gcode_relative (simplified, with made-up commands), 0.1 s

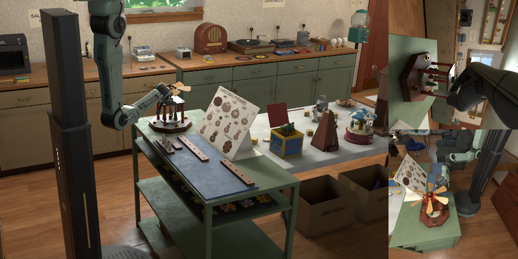R 539 317 991, 80 21 -56, -18 98 10, 0, tips 19 42 148, 22 69 150, 8 54 76, -13 52 68. Base. Camera -529 -1707 1772, 47 79 -38, 86 -51 1

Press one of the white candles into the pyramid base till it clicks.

G91 G1 X4.0 Y3.0 Z-10.7 A0.7 B-0.3 C3.9 S0.0
